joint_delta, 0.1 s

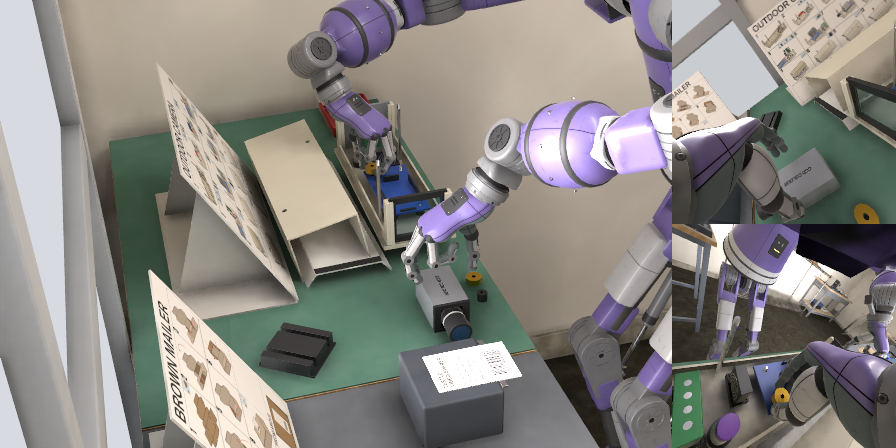R joints 96 33 -79 63 113 -93 -103, 506 -155 39, 0 0 -100, -66 75 0, 18, tips 15 30 125, 24 62 125, 7 63 125, -10 43 56. L joints 120 57 -120 121 41 -57 84, 488 195 42, 0 0 -100, -100 1 0, 70, tips 15 -4 125, 24 -89 126, 7 -90 125, -10 -41 66. Torso joints 463. Base. Camera 900 1457 959, -17 -83 -53, -97 23 -6

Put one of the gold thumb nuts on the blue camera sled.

R499499500498499500499485t500509498i499497500m500495498r500500500 Lt500500500i500500500r500500500 B500500500
